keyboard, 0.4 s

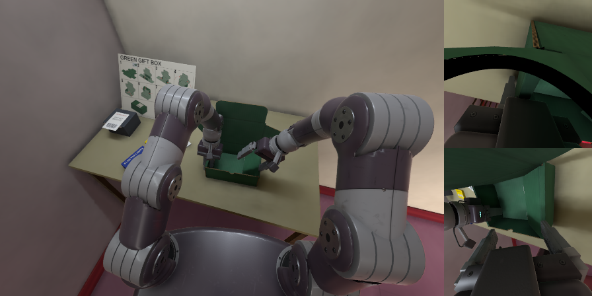R 110 584 380, -53 84 12, 82 55 -16, 94. L -60 688 419, -12 96 -27, 97 6 -22, 16. Base. Head 6 53. Camera 711, 0 80 61, 100 0 0

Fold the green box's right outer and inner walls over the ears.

R> d6 r3 s2 L> x4
